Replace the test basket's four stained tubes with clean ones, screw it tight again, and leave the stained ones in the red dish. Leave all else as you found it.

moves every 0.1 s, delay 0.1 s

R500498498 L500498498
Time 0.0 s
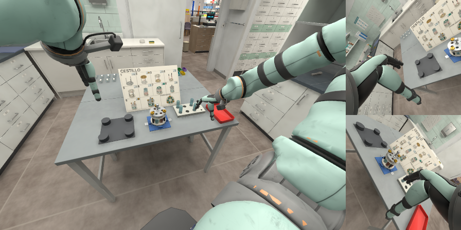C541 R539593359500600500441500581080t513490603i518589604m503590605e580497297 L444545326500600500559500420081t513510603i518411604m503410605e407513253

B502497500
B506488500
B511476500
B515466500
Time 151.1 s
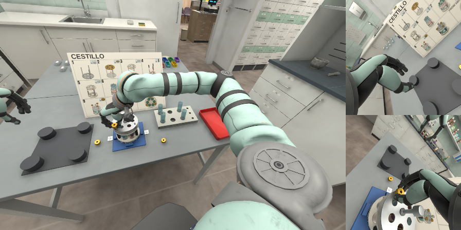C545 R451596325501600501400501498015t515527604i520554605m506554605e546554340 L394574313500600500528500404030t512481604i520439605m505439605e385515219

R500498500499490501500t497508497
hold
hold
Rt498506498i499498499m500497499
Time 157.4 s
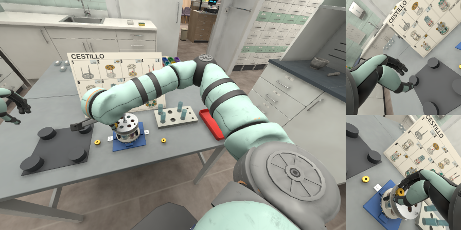C545 R451596325499600498474501596022t514522605i520557605m505557606e526541337 L394574313500600500528500404030t512481604i520439605m505439605e385515219

R501497499501530499500t499500500
R501497499
hold
R502499499500500499500
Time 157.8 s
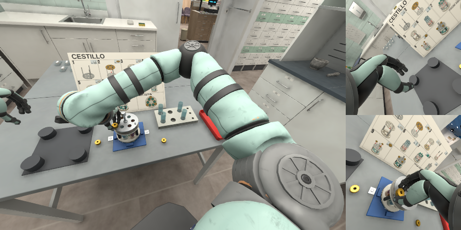C545 R451596326499600500509500600022t513522605i520556605m505557606e514532332 L394574313500600500528500404030t512481604i520439605m505439605e385515219

hold
hold
hold
hold
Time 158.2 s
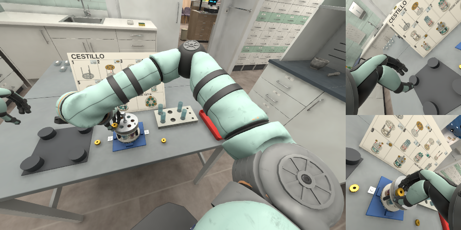C545 R451596325500600500509500600022t513522605i520556605m505557606e514532332 L394574313500600500528500404030t512481604i520439605m505439605e385515219

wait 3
Rt500505500i500495500m500494500
Rt500505499i500498500m500497499
R501498499500499500500t500503500i500498500m500498500
R501498499500495500500t500503499i500498499m500497499
R502499499500478500500t500507498i499495499m500495498
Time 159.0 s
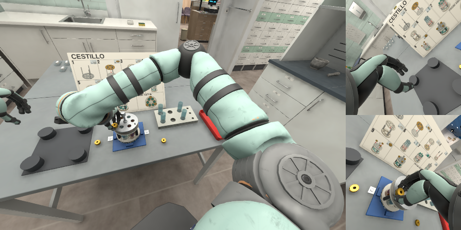C545 R451596325500600500509500600018t513524605i520555606m505555606e514532332 L394574313500600500528500404030t512481604i520439605m505439605e385515219

R502499499500460500500t501511497i499494499m500493498
R502498500500451501500t501511497i499494498m500493497
R502499500500449501500
R502499499500449501500t500510497
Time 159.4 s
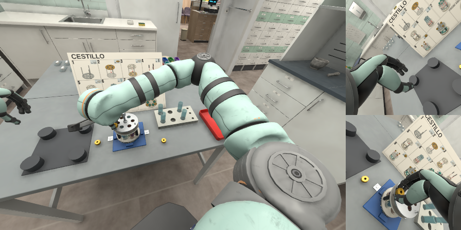C545 R451596325501600499458501591015t513526604i520553605m505553605e527542338 L394574313500600500528500404030t512481604i520439605m505439605e385515219

R501498499500449500500m500495498
R501498500500449500500t499510497
R501499500499450501500
R501499500499450501500
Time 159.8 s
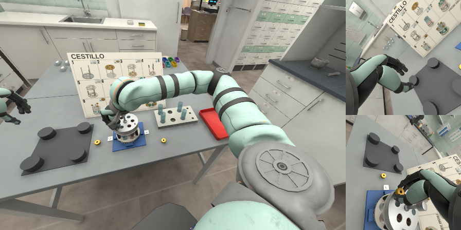C545 R451596325502600501407501536015t514526604i520553605m505553605e543551340 L394574313500600500528500404030t512481604i520439605m505439605e385515219

R500498500499453501500
R500498500499470501500
R500498499499489501500
R500498499
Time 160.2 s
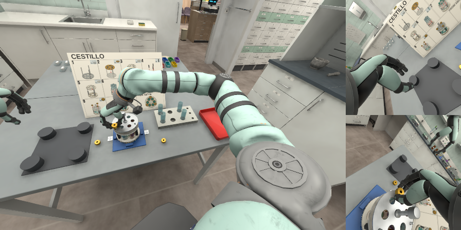C545 R451596325500600501404500473014t514526604i520553605m505553605e545555340 L394574313500600500528500404030t512481604i520439605m505439605e385515219

Rt498510497
hold
hold
R500498499500501500500t499505498i500497499m500498499
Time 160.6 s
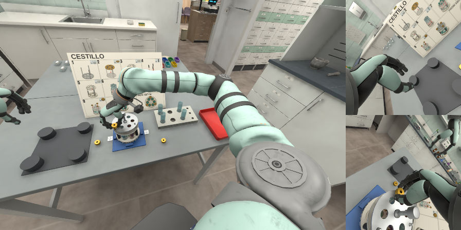C545 R451596325500600500404500472014t514526604i520553605m505553605e545556340 L394574313500600500528500404030t512481604i520439605m505439605e385515219

R501498499500506500500t501500500i500501500m500499500
R501499499500523500500t500499500m500501500e503496500
R501499499500541499500t500499500i500502500m500502500
R501498498500548500500t500499500i500502500m500502500
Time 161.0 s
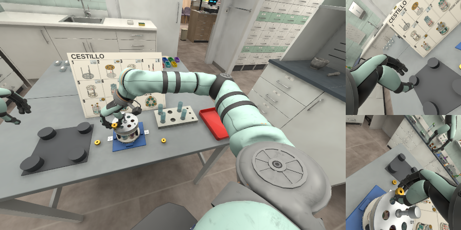C545 R451596325500600500401500488017t514524604i520555605m505554605e546555340 L394574313500600500528500404030t512481604i520439605m505439605e385515219

R500498498500550501500t500499500
R500498498501551500500
R500498499501551499500i500499500
R499498499501551500500t500499500
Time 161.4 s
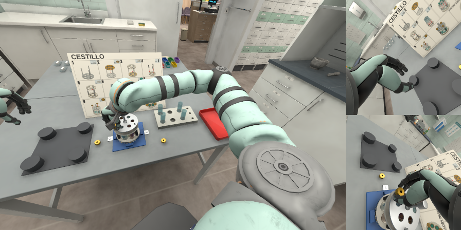C545 R451596325500600499419501559020t514523604i520557605m505556606e539549340 L394574313500600500528500404030t512481604i520439605m505439605e385516219

R500498498501550500500t499499500i499500500
R500498498501550499500
R500498499501547498500i500501500
R501497499501530499500m500501500
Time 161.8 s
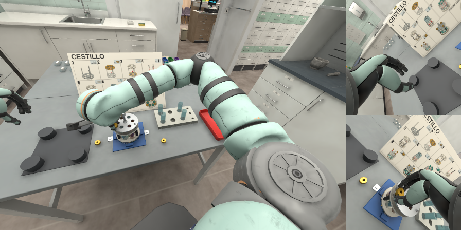C545 R451596325499600499483501599021t513523604i520556605m505556606e521538336 L394574313500600500528500404030t512481604i520439605m505439605e385516219

Rt500499500
hold
hold
hold
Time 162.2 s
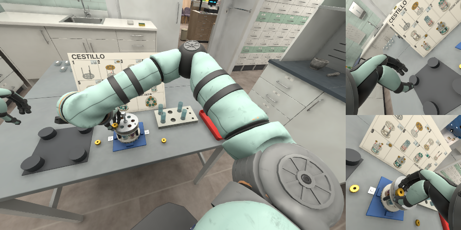C545 R451596325499600500509500600022t513522604i520557605m505557606e514532332 L394574313500600500528500404030t512481604i520439605m505439605e385516219

Rt500503500i500498500m500497500
Rt500505500i500496500m500494500
R501499499i500496500
R501499499500496500500t500501500i499500500m500499499
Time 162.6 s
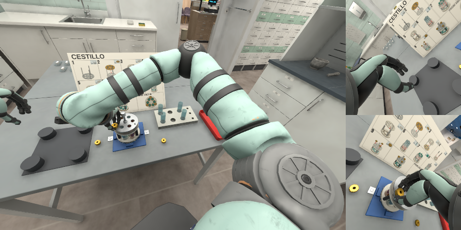C545 R451596325500600500509500600018t513524604i520555605m505555606e514532332 L394574313500600500528500404030t512481604i520439605m505439605e385516219

R501499499499478500500t500505498i499499499m500498498
R501499499499459500500t500509497i499497498m500496497
R502499500500451500500i500495499m500494498
R503499500500449501500t500508498
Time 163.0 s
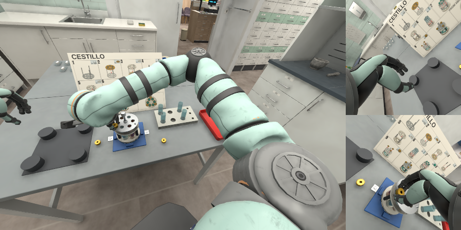C545 R451596325501600499477501597016t514526604i519554605m505555605e522538336 L394574313500600500528500404030t512481604i520439605m505439605e385516219

R502499500500449501500
R501499500500449501500t499508498
R501499500500449501500
R501499500500449501500
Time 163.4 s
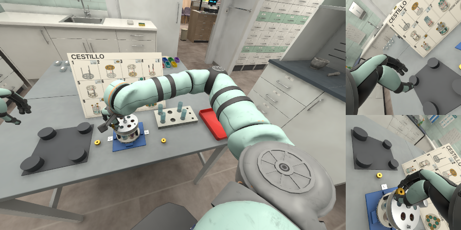C545 R451596325501600500415501553015t514526604i520554605m505554605e540550340 L394574313500600500528500404030t512481604i520439605m505439605e385516219

R501499500500449501500
R500498500499453501500
R500498500499471501500
R500499499499489501500
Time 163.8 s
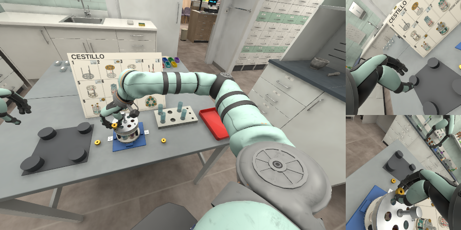C545 R451596325501600501402501481015t514526604i520554605m505554605e546555340 L394574313500600500528500404030t512481604i520439605m505439605e385516219

Rt498507498i499497499m500496499
Rt498505498i499498499m500497499
Rt498504499i500499499m500498499
R501498500500501500500t500502500i500499500m500499500
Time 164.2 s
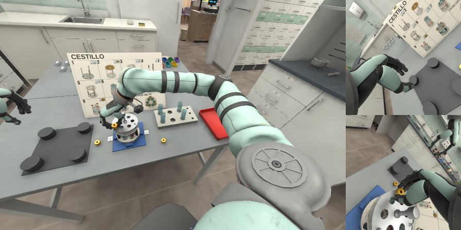C545 R451596325500600500404500472015t514526604i520554605m505554605e545556340 L394574313500600500528500404030t512481604i520439605m505439605e385516219

R501498500500505500500t501500500i500500501m500501500
R501499499500523500500t500499500i500501500m500501500e501496500
R501499498500541499500t500498500i500502500m500502500
R501498498500549500500
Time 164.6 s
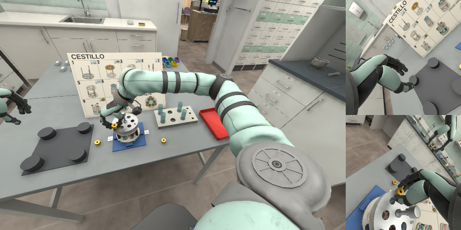C545 R451596326500600500401500488018t514524604i520555606m505555606e546555340 L394574313500600500528500404030t512481604i520439605m505439605e385516219

R500498498501550500500
R500498498501551500500
R499498499501551500500
R499498499501551500500
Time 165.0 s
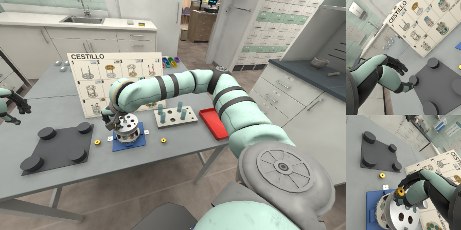C545 R451596325500600499419501559021t514523604i520557605m505557606e539549340 L394574313500600500528500404030t512481604i520439605m505439605e385516219

R500498498501551500500t499499500
R500498498501550499500
R500498499501547499500
R501497499501529499500
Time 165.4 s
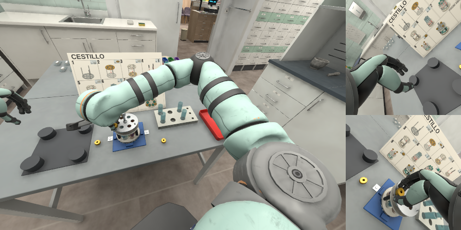C545 R451596325499600499483501599021t513523604i520557605m505557606e521538336 L394574313500600500528500404030t512481604i520439605m505439605e385515219

R501497499500510499500
R502498499500502499500
hold
hold
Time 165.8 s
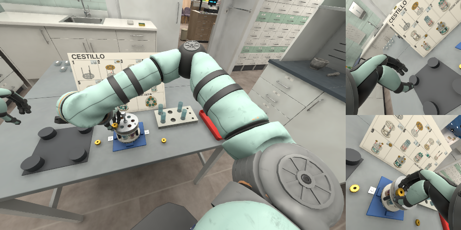C545 R451596325500600500510500600022t513522604i520557605m505557606e514532332 L394574313500600500528500404030t512481604i520439605m505439605e385516219

Rt500502500i500497500m500496500
R500499499500499500500t500505500i500495500m500495500
hold
R502498499500496500500t500501500i499499500m500498499
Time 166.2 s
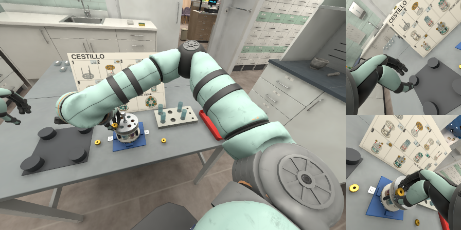C545 R451596325500600500509500600018t513524604i520555606m505555606e514532332 L394574313500600500528500404030t512481604i520439605m505439605e385515219

R502499499500478500500t500505499i499498499m500496498
R501499499499459500500t500506498i499497499
R502499499499451500500t500507498i499496499
R502499500500449501500t500507498i499496499m500495498
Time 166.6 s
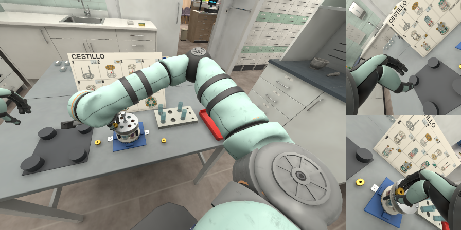C545 R451596325501600499477501597016t513525604i520554606m505554606e522538336 L394574313500600500528500404030t512481604i520439605m505439605e385516219

R501499500500449501500t500508497i499495498
R501499500500449501500m500495498
R501499500500449501500
R501498500500449501500t499508498
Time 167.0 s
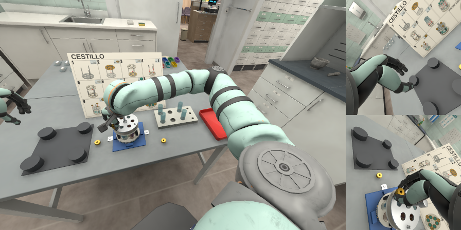C545 R451596325501600500415501553015t514526604i520554605m505554605e540550340 L394574313500600500528500404030t512481604i520439605m505439605e385515219

R501498500500449501500
R501498500499453501500
R500498500499471501500
R500498499499489501500
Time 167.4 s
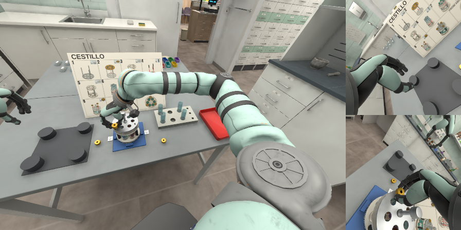C545 R451596325501600501402501481015t514526604i520554605m505553605e546555340 L394574313500600500528500404030t512481604i520439605m505439605e385516219

hold
Rt498505499i500497500m500497499
Rt499504499i500498500m500498499
R501498499500501500500t500501500i500499500m500499500
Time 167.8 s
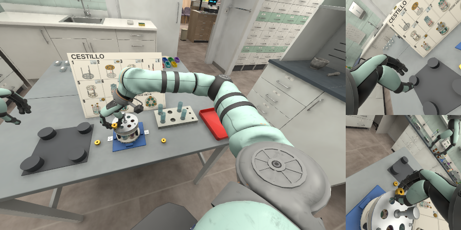C545 R451596325500600500404500472016t513525604i520554605m505553605e545556340 L394574313500600500528500404030t512481604i520439605m505439605e385515219

R501499500500506500500t501500500i500500499m500501500
R501499499500523500500t500499500i500501500e502496500
R501498499500541500500t500499500i500502500m500501500
R501498498500548500500
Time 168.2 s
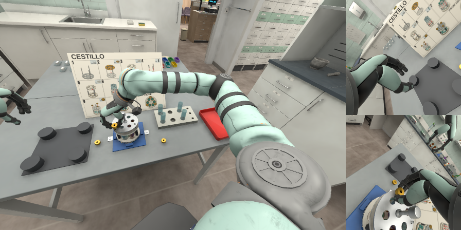C545 R451596325500600500401500488018t514524604i520555605m505555606e546555340 L394574313500600500528500404030t512481604i520439605m505439605e385515219

R500498498500550500500
R499498498501551500500
R499498498501551500500
R500498499500551500500i500499500
